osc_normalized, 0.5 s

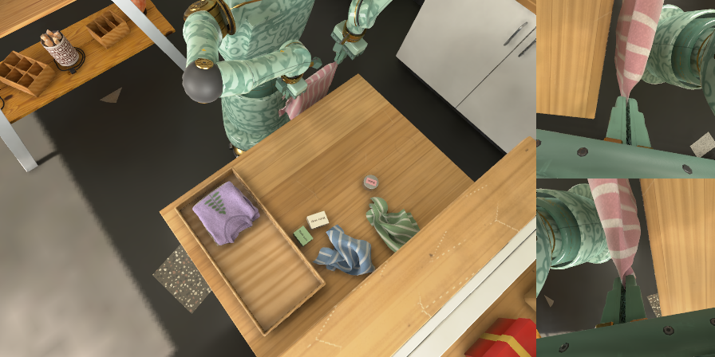R 348 -111 112, -14 5 -99, 99 1 -14, 3. L 351 118 120, -13 -5 -99, -99 0 13, 2. Base. Camera 815 -543 1011, -28 20 -94, 61 79 -1

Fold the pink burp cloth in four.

[0.000, 0.000, 0.000, 0.000, 0.000, 0.000, 1.00, 0.000, 0.000, 0.000, 0.000, 0.000, 0.000, 1.00, 0.000, 0.000, 0.000]
